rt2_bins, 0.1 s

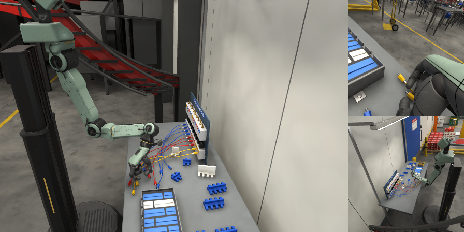R 438 -330 54, 18 -26 -95, -93 -36 -7, 13, tips 22 34 129, 23 79 131, 8 53 89, -14 48 79. Base. Camera 387 -1327 885, 19 88 -43, 98 -21 1

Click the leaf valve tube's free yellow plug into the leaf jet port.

0 116 125 125 126 130 117 226 128 128 128 128 128 128 128 128 128 128 128 128 128 128 128
